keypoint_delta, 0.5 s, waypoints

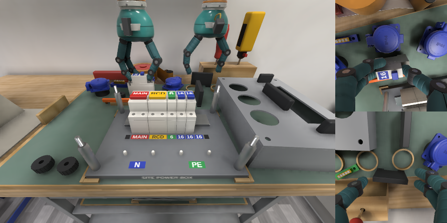R 117 134 413, 0 100 0, -100 0 -2, 81, tips 0 -50 146, 12 48 147, -12 49 147. L -76 135 353, 0 100 0, 96 0 -27, 31, tips 0 25 145, 12 -17 144, -12 -29 147. Base. Head 0 37. Camera 216, 0 60 80, 100 0 0

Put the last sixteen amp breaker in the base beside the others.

R500500500505499500496499500t500500500i500500500m500500500 L530420470479500498522500506t500484495i500504498m500520495 B500500500 E500499
